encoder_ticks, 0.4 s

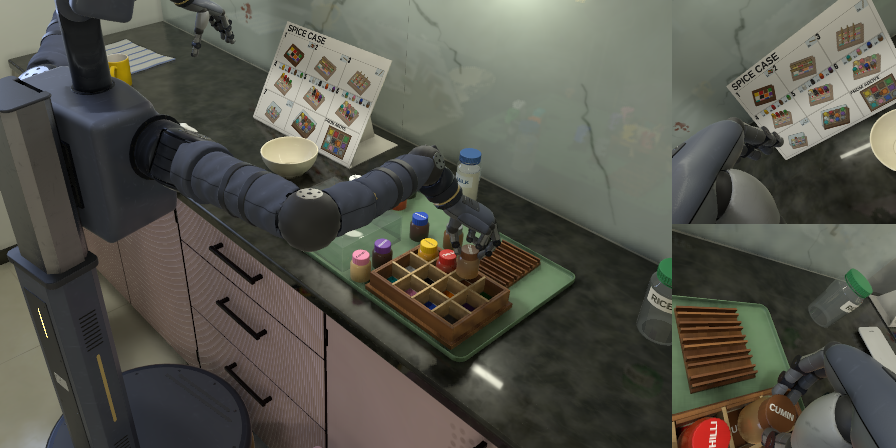R joints 58 101 -65 102 60 -65 67, 417 -637 118, -1 0 -100, 58 -82 0, 28, tips 15 24 124, 23 68 125, 6 67 125, -10 43 56, -22 42 51. L joints 107 44 -70 116 80 -102 69, 480 149 333, 0 0 -100, -100 0 0, 96, tips 15 12 123, 21 -106 124, 4 -106 125, -13 -107 122, -28 -104 102. Torso joints 633. Base. Camera -621 -1148 960, 63 52 -57, 64 -77 0
2712,3195,1303,3212,2730,1310,2812,28,15,24,124,23,68,125,6,67,125,-10,43,56,-22,42,51,3267,2548,1254,3371,2956,892,2830,96,15,12,123,21,-106,124,4,-106,125,-13,-107,122,-28,-104,102,633,0,0,2048

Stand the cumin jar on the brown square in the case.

2710,3193,1301,3212,2726,1313,2816,13,15,40,119,22,61,123,5,59,122,-10,43,56,-21,42,51,3267,2549,1254,3371,2956,892,2830,96,15,12,123,21,-106,124,4,-106,125,-13,-107,122,-28,-104,102,633,0,0,2048
